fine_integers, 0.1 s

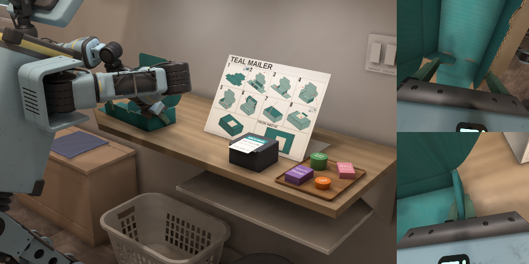R 572 -110 23, 64 -3 -76, -6 -100 -1, 10. L 541 101 62, 17 -2 -98, -98 4 -17, 103. Base. Camera -672 -1470 738, 67 64 -38, 68 -73 -2
57163,-10989,2326,29411,-924,10745,966,54148,10141,6155,-20955,21775,-2039,10324,0,0,0

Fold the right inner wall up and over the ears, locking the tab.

57233,-11181,-103,29196,-875,11179,909,54184,10219,5622,-21079,21867,-1777,10241,-5,2,2
